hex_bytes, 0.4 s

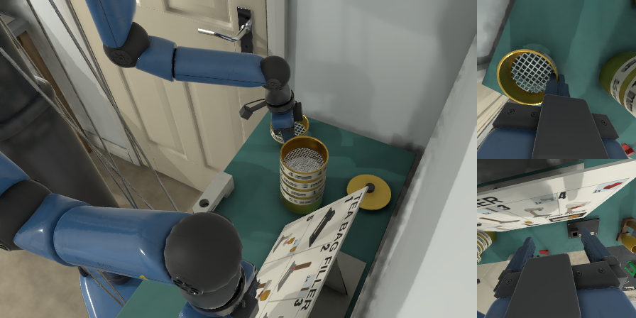R -64 574 170, 0 100 0, -50 0 -86, 94. L 66 787 688, 17 99 -2, -9 0 -100, 4. Base. Camera 826, -7 78 62, 100 9 0

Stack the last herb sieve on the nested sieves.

8008008008008008000008C28DC46C7ED80384BFF1800800800
